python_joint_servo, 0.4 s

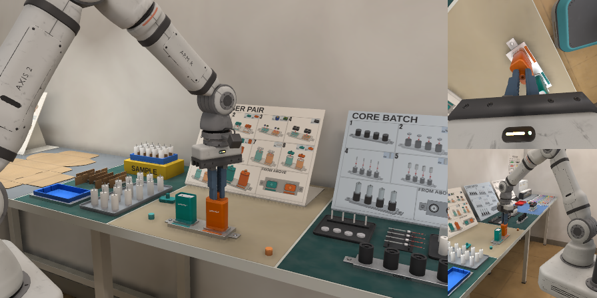R joints 4 25 107 0 47 -83, 562 -38 900, 1 0 -100, -98 21 -1, 11. Torso joints 429. Base. Camera -61 -696 1208, 68 70 -21, 72 -70 0
arm.servo_j([0.077, 0.445, 1.868, 0.006, 0.822, -1.442])
arm.gripper.move(0.011)
torso.move(0.429)
base.move(0.000, 0.000, 0.000)

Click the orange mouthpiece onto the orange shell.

arm.servo_j([0.077, 0.433, 1.869, 0.005, 0.835, -1.441])
arm.gripper.move(0.007)
torso.move(0.428)
